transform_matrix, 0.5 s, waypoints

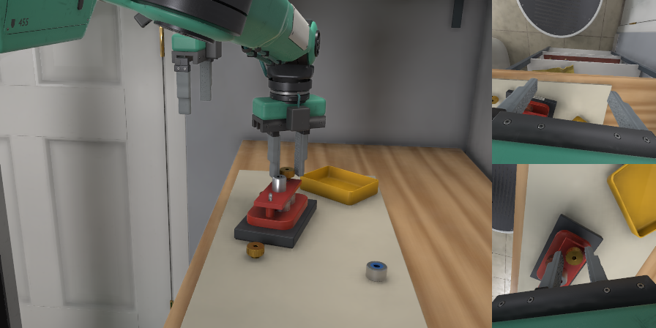R 494 79 88, 0 0 -100, 84 55 0, 34. L 313 151 181, 0 0 -100, 0 100 0, 110. Camera 621 -777 382, -21 93 -31, 97 23 1
right matrix: -0.549 0.836 -0.001 0.494 0.836 0.549 -0.002 0.079 -0.001 -0.002 -1.000 0.088; gripper: 0.034
left matrix: -1.000 -0.001 -0.002 0.313 -0.001 1.000 -0.001 0.151 0.002 -0.001 -1.000 0.181; gripper: 0.110

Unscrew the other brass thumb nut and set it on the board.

right matrix: 0.460 0.888 0.000 0.494 0.888 -0.460 0.001 0.079 0.000 0.000 -1.000 0.087
left matrix: -1.000 -0.001 -0.001 0.313 -0.001 1.000 0.000 0.151 0.001 0.000 -1.000 0.181
